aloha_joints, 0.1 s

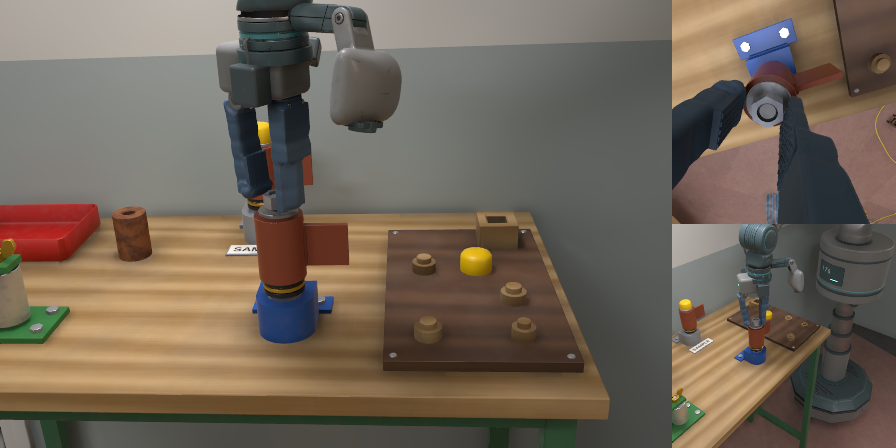R joints -17 60 61 0 59 -54, 716 209 145, 0 0 -100, -94 34 0, 33. Torso joints 330. Camera 424 831 399, 33 -86 -39, -94 -34 -5
[-0.294, 1.043, 1.066, 0.006, 1.031, -0.938, 0.36, 0.330]

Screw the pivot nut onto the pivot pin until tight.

[-0.285, 1.037, 1.078, 0.003, 1.029, -1.477, 0.36, 0.330]
